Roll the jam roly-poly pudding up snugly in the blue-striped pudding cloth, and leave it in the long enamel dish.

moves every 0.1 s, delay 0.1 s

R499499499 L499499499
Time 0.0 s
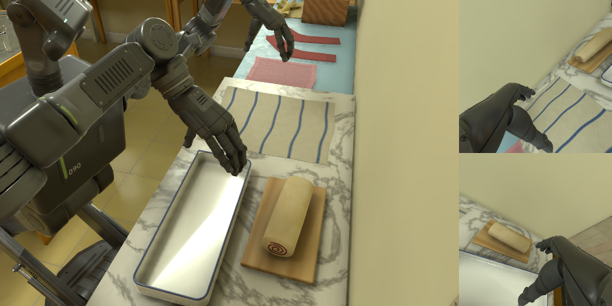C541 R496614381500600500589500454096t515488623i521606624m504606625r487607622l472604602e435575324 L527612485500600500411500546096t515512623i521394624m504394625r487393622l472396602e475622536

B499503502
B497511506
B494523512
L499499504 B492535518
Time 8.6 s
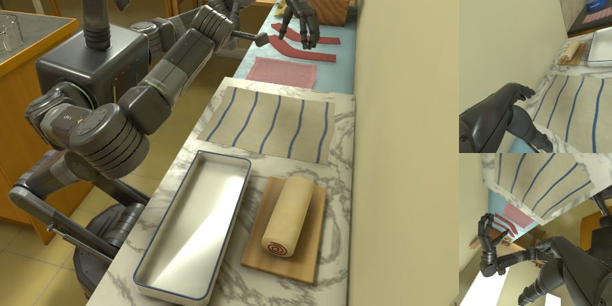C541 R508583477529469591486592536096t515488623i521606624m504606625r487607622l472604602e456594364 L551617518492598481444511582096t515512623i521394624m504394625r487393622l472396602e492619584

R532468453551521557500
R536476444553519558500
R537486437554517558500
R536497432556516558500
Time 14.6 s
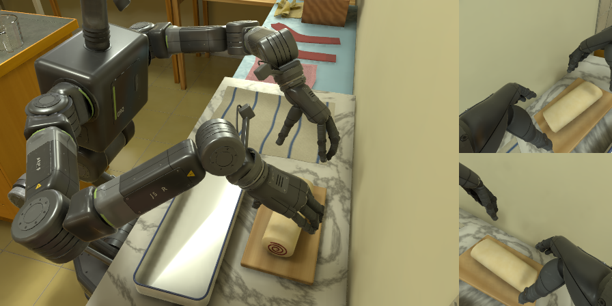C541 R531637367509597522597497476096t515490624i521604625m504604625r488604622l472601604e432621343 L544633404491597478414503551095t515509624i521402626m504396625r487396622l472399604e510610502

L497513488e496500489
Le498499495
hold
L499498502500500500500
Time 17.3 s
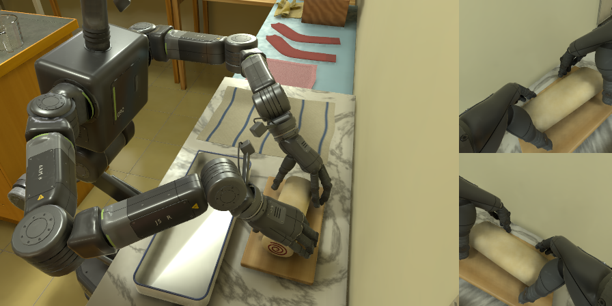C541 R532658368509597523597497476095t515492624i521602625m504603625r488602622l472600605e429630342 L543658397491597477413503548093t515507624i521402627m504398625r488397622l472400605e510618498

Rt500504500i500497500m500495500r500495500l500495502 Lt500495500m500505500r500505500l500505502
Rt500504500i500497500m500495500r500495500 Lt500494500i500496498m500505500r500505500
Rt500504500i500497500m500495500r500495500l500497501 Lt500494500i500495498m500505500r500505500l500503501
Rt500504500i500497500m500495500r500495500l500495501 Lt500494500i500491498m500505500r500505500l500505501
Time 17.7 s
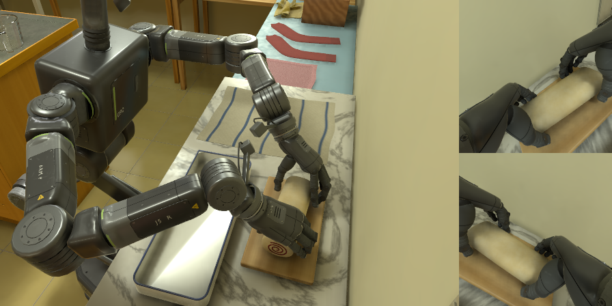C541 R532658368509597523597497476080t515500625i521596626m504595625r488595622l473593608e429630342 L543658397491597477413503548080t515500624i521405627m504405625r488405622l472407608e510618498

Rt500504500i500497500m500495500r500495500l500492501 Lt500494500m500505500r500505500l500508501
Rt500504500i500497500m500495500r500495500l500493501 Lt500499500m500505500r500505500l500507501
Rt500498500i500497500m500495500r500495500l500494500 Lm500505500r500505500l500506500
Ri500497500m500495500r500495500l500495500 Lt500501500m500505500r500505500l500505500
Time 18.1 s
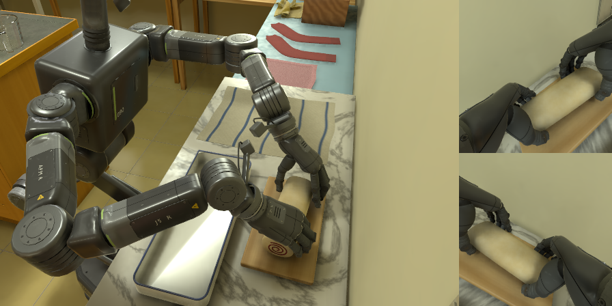C541 R532658368509597523597497476072t515504625i521592626m504589625r488589622l473585609e429630342 L543658397491597477413503548076t515495624i521398626m504411625r488411621l473415609e510618498

Ri500497500m500495500r500495500l500495500 Lt500497500i500499500m499500500r500497500l500497500
Ri500497500m500501500r500495500l500501500 Lt500491500i500501500m500499500r500495500l500489499
Ri500497500m500502500r500495500l500502500 Lt500486500i500504501m500501500
Ri500497500r500495500 Lt501487500i500504501m500503500
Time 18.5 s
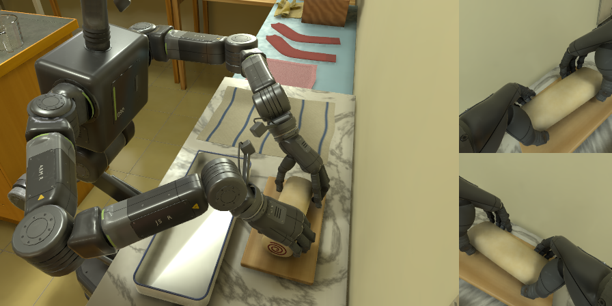C541 R532658368509597523597497476071t515501625i521588626m504585625r488583622l472580609e429630342 L543658397491597477413503548075t515495624i521398625m504412625r488411622l472413609e510618498

Ri500502500r500501500 Lt501488500i500505501m500507499l500501500
Rt500504500i500500499m500498500l500503500 Lt502490500r500502500l500501500
Rt500509501i500498500m500497500 Lm500508499l500502501
Rt500512500i500495500m500496499r500499500l500501500
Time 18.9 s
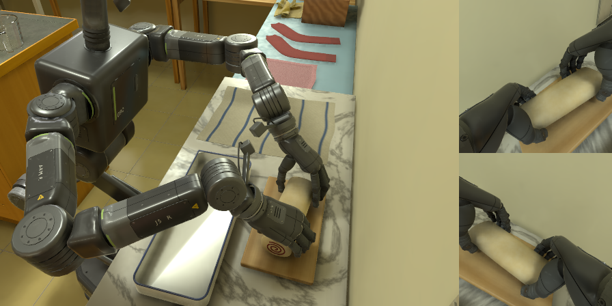C541 R532658368509597523597497476071t516502625i521588626m504587625r488582622l472583609e429630342 L543658397491597477413503549068t514491624i521404627m504411625r488410621l473409608e510618498

Ri500495500
R499491502t500509500i500493500m500496500 L499491502
R499478503t500510500i500492500m500495500r500498500l500499500 L499478502
R499467512t501510500i500492500m500494500 L499467511t501491499i500501500m500507499r500501500
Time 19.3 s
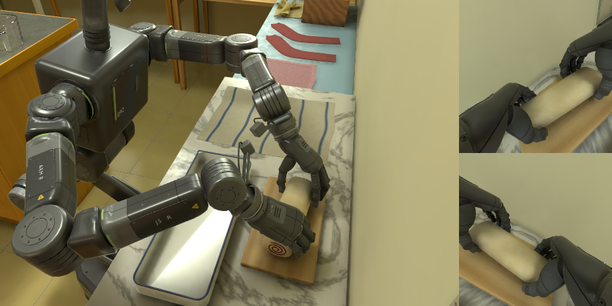C541 R532657368509597523597497476064t515507625i521586625m504584625r488582622l473584609e429629342 L543658397491597478413503549066t515489625i521405627m504413625r488411621l473410609e510618498

R499465527499499500500i500492500r500498500 L498465527
R499474542499498500500l500499500 L498474543500499500500i500501500m500507499r500501500e510486539
R500485552 L498486553500498500500t502492499i500501500m500508499r500502500
R499496554500499500500t501511499r500498500 L498496555t502492500
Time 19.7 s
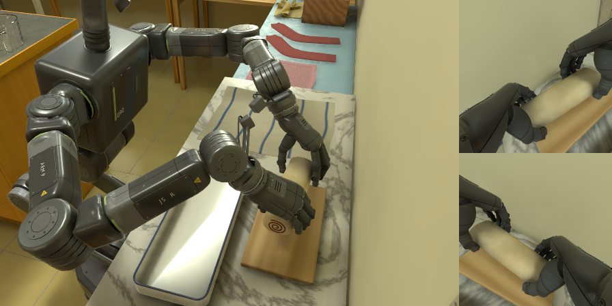C541 R532646376509597523597496477061t515508625i521584626m504582625r488580622l473583609e434626344 L543646405491597477412504548063t514488624i520406627m504414625r488412621l473410609e512613507

R499500555500498500500 L497500556500498500500t502491500i500501500
R499500554i500492499m500495499l500499500e523498511 L497500555m500507499
R499499555t501511499i500491499m500494499e525497513 L497500556i500501500r500501500e500502553
R498498556501499500500e528497516 L497499556500499501500m500508499e496502552
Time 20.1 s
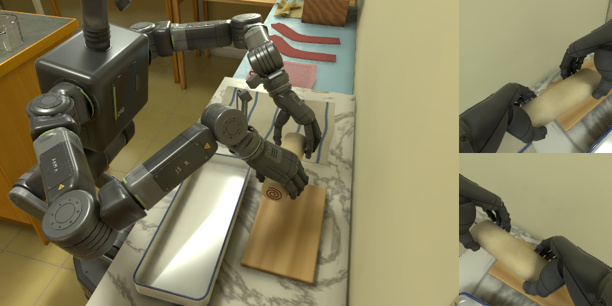C541 R531646397508597523598496479058t515509624i521583626m504581625r488579622l473582609e442625348 L542646427493597477411504546061t514487624i520407627m504415625r488414621l473410609e515613528

R499498556501498500500e529498519 L498498556t502492499e493502551
R499499555500498500500t502511500r500498500l500499500e530498522 L497500556500498500500e490504550
R499500555e532497525 L497500556t502491499i500501500r500501500e486505551
R499499555500499500500e532497527 L497499555500498500500e483505549
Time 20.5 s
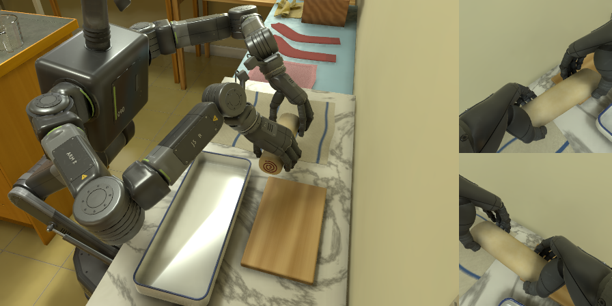C541 R531646419508597523598497481057t515510624i521582625m504580625r488578622l473581609e453624355 L541646449493597476411504545059t514486624i520408627m504416625r488414622l473410609e511614549

R499499554500498500500e531497529 L497499555e480505548
R499499555e531496533 L497499556e476505548
R499499554500499500500e529496535 L497500555501499500500e474505547
R499499554500499500500e528496537 L497500555e470505544
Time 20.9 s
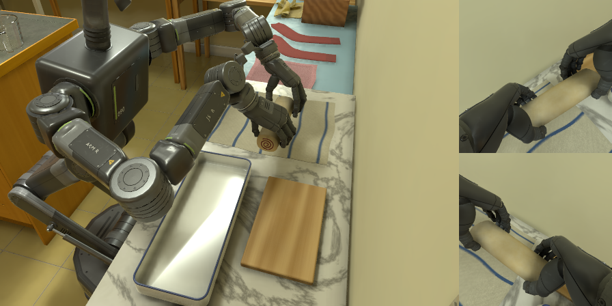C541 R530647441507597523598497483056t515510625i521582625m504579625r488577622l473581609e465623367 L539647471493597476410504543058t514486624i520409627m504416625r488415622l473410609e503616569

R499500553500499500500e526496538 L497500553500498501500
R498504548t503511500m500497500r500498500l500499500e522499536 L497504549
R498512538501499500500e516505529 L497512539
R499518525501499499500e509510519 L498518526501499500500
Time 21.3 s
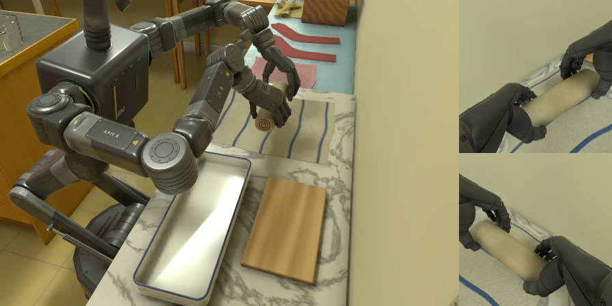C541 R530648462507597523599497484056t515510625i521581625m504579625r488577622l473581609e475621382 L538648492493597476409504541058t514485624i520409627m504416625r488415622l473410609e490619586

R499523512e504513510 L498522512
R499522504e501513504 L498522504t503492499m500508499r500501500
R498521500e500512501 L498521500
R498515500 L499515500
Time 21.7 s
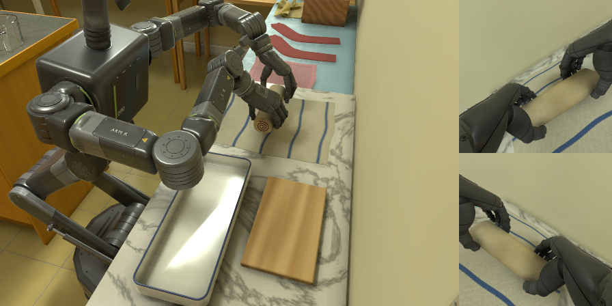C541 R530657470507597523599497485056t515510625i521581625m504579626r488577622l473580609e477626387 L538657499493597476409503541058t514485624i520409627m504416625r488415622l473410609e484621591

hold
Rt504511499l500499500
R499499499
L499498499
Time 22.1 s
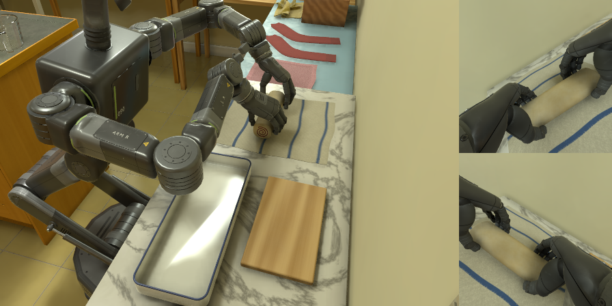C541 R529661470507597524599496485055t515510625i521581625m504579626r488577622l473579609e477628387 L538661500493597476409503541058t514485624i520409627m504416626r488416622l473410609e483623592

R499500499t503508500i499495500 L499499499500500500500t502493500m500505500
Rt501503500i500499500m500499500r500499500 Lt501498500m500502500
Rt500499500i500501500m500501500r500501500l500501500 Lt500501500i500499500m500500499r500499500
Rt500499500i500501500m500502500r500502500l500502500 Lt500502500i500498500m500499500r500498500l500499499
Rt500499500i500502500m500502500r500503500l500503500 Lt500502500i500497500m500499500r500497500l500498499
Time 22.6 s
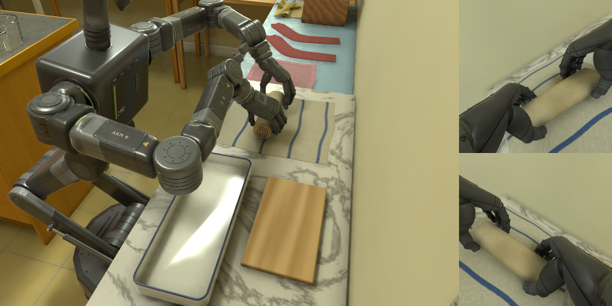C541 R530661470507597524599496485058t515508625i521582625m504580626r488577622l473579609e477628387 L538661500493597476409504541060t514486624i520409627m504415626r488416622l473410609e483623592

Rt500499500i500503500m500503500r500503500l500503500 Lt500502500i500497500m500498500r500497500l500496499
Rt500495500i500506500m500507500r500507500l500507500 Lt500507500i500494500m500493500r500493500l500494498
Rt500489500i500510500m500513500r500516500l500511499 Lt501515500i500492498m500487499r500489500l500492497
Rt500487499i500511500m500514500r500517500l500511497 Li500493498m500491499l500495498
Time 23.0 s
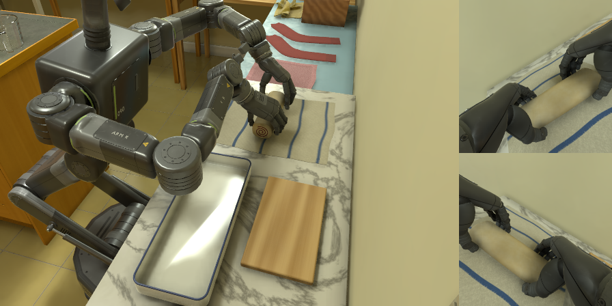C541 R529661470507597524599496485065t515505625i521586625m504584626r487581622l473585609e477628387 L538661500493597476409503541068t514490624i521403627m504411626r488411622l472406607e483623591

Rt500494500 Li500494499l500499499
Rr500504499l500505498
Rt500502500 Li500498499
R499497500l500502499 L499497499i500501500l500501501
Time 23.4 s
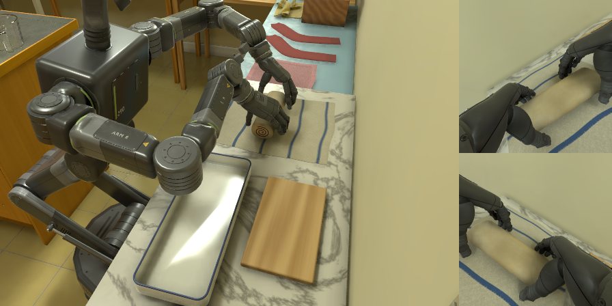C541 R530661470507597524599496485088t515495624i521597625m504598626r487598622l473596606e477628387 L538661500493597476409503541089t515503624i521397625m504402625r488402622l473403606e483623591

R499489500 L499490499i500503501
R499480499 L499481500i500504501l500501501
R499472499 L499471500i500504500l500499500
R498469499 L498468499i500504500
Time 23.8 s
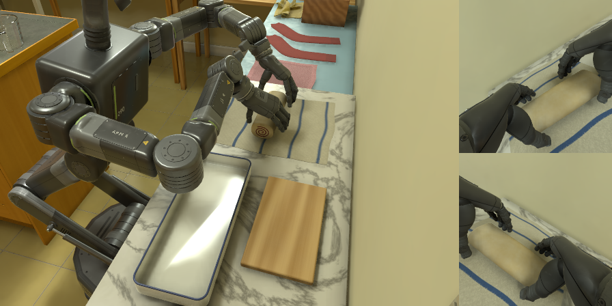C541 R530658470507597524599496485086t515496624i521597625m504598626r487598621l473598605e477627387 L538658500493597476409503541088t515503624i521399625m504402625r488402622l473403606e484622591

R498471500 L498471499
R499477499 L499478499
R499488500 L499487499
hold
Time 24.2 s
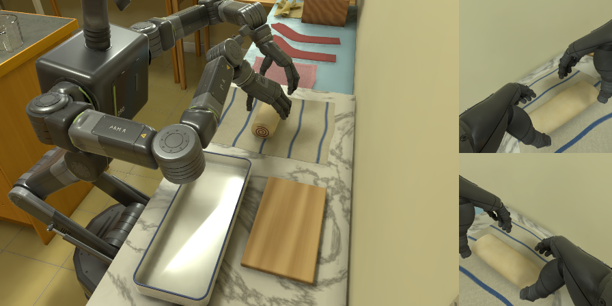C541 R529647470507597524599496485086t515496624i521597625m504598626r487598621l473598605e478621388 L538647500493597476409504541086t515503624i521403625m504402625r488402622l473404606e485619590

hold
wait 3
R498499497 L499499498
hold
L498499498
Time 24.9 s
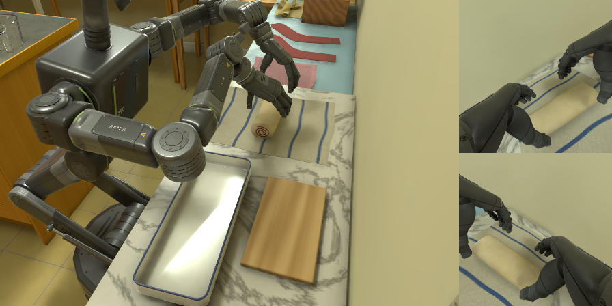C541 R529646470507597524599496485086t515496624i521597625m504598626r487598621l473598605e478621388 L538646499493597476409503541086t515503624i521403625m504402625r488402622l473404606e485619590

hold
hold
hold
R496499499499498500500t500505500i500496500m500496500r500495500l500485504 L497498501500502499500t500495500i500505500m500505500r500504500l500504502
R493499499498495499500t500511500i500490500m500491500r500489500 L495498503501505498500t500490500i500511500m500511500r500510500l500510503
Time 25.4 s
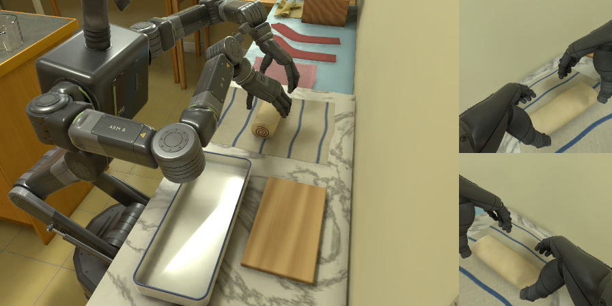C541 R529646469507597524599496485086t515496624i521597625m504598626r487598621l473598605e478621388 L538646499493597476409503541086t515503624i521403625m504402625r488402622l473404606e485619590

R489498499497490498500t500513500i500488500m500489500r500487500l500488502e496496492 L491499506502510497500t500488500i501513500m500513500r500512500l500512502
R486499499496486498500t500512500i500489500m500488500r500488500l500495500 L488499508502513496500t500489500i501512500m500512500r500512500l499505501
R483499498495484497500t500501500i500501500m500497500r500496500l500502500 L486499511502516495500t500498500i500501500m500501500r500507500l499502499
R481500498494482497500t500505500i500498500m500499500r500496500l500500501 L485499512503518494500t500494500i500503500m500501500r500505500l500503499
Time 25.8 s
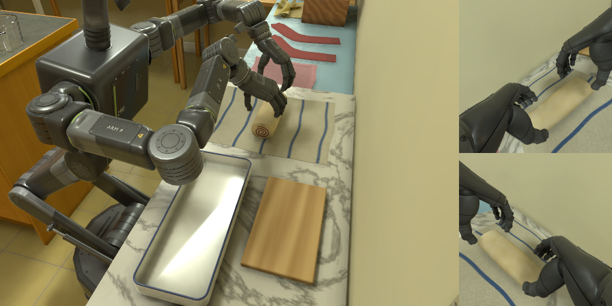C541 R526646469507598521600494497061t515510624i521584625m504586626r487584621l473582609e477620385 L535646501494598479414506551060t515491624i521417625m504416625r488415622l473416610e482620592

R479499498494481497500t500501500i500497500m500497500l500499500 L484500512503519494500t500497500i500504500m500504500r500503500
R480499499495481497500t500504500m500495500r500497500 L484499512503518494500t500496500m500505500
R480500499495482497500i500496500m500495500 L484499513503518494500t500499500i500501500m501500500
R480500498495482497500t500505500i500498500m500499500 L484499512503518494500t500494499i500503500m501500500
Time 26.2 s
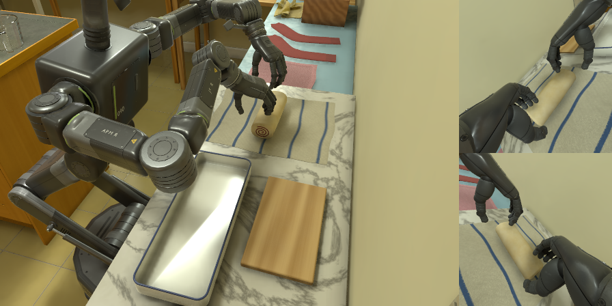C541 R518647468506599514597490523054t515512624i521582626m504582626r487580621l473581609e474620380 L529646507498599484430510571051t515487625i521421625m504420625r488420622l473419609e475620597

R480499498494481497500t500501500i500498500m500498500 L484500512503519494500t500499500i500501500
R480499498494481497500t500503500i500498500 L484499512503519494500t500495500i500503500m500503500
R480499499494482497500t499499500i500499500e494496491 L485499513503518494500t500502500i500499500m499502500
R480500498495482497500e493497490 L484499513503518494500
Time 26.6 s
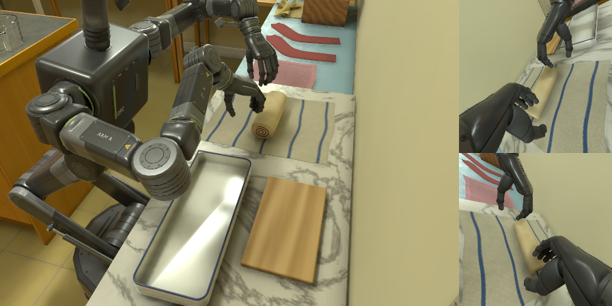C541 R511647467508599508587489547048t516516624i521579626m504579626r487579621l473581609e471620375 L523647512502599488451511587047t515483624i521423625m505420625r488421622l473419609e469621600

R480500498495481497500t500499500 L484500513503519495500
R480500498495481497500 L484500512503519495500
R480500498494481497500 L484500512503519494500
R480500498494482497500 L484500513503518494500
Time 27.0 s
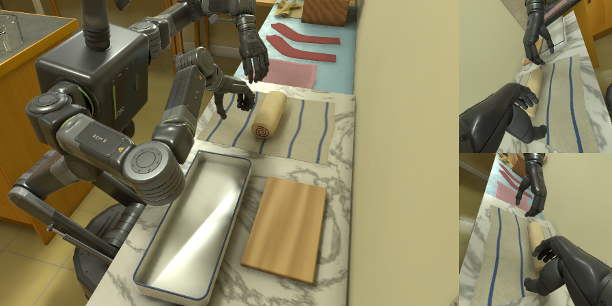C541 R504647467511599504572489569049t515515624i521578626m504579626r487579621l473581609e469620371 L517647517507599491476511597049t515485624i521422625m504421625r488421622l473419609e463621603

R479500499494481497500 L484500513503518494500
R479501499495481497500 L484501513504518494500
R478506499495481497500 L482506513504519494500
R476512499494482497500 L480513514503518495500
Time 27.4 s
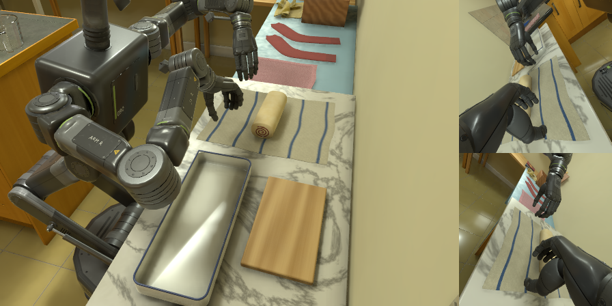C541 R496648466516599499551493586049t515515624i521578626m504579626r487579621l473581609e467620369 L511647522514599493501507600049t515485624i521422625m504421625r488421622l473419609e458621605

R477522500495486498500 L480522512502514496500
R480529501497491499500 L482529510502509497500e480503506
R484531502499495499500 L486530506501505498500
R489526502 L490525503
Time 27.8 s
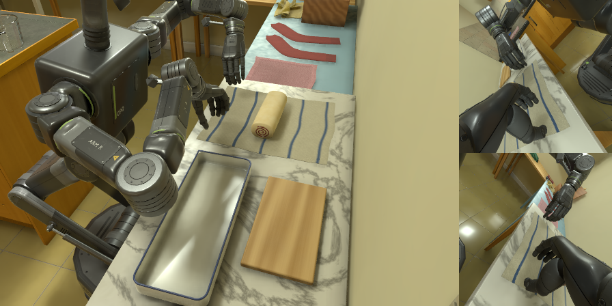C541 R488656466519598496533497595049t515515624i521578626m504579626r487579621l473581609e466624368 L504656527518598493522503598049t515485624i521422625m504421625r488421622l473419609e450621607

R494515501 L494514501
L497505499
hold
R499499499
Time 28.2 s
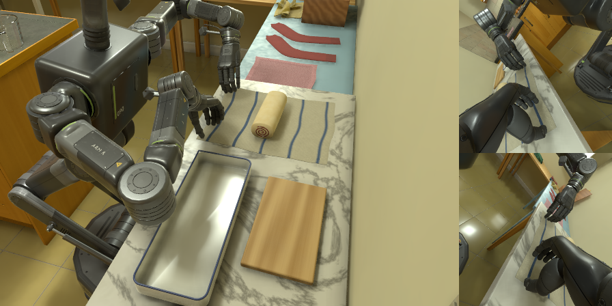C541 R485663466520598496531497595049t515515624i521578626m504579626r487579621l473581609e465629368 L502663528519598493524503597049t515485624i521422625m504421625r488421622l473419609e447622607

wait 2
R499500499 L499499500
R499503499 L499502500
R499506499 L499506500
R499506500 L499506499
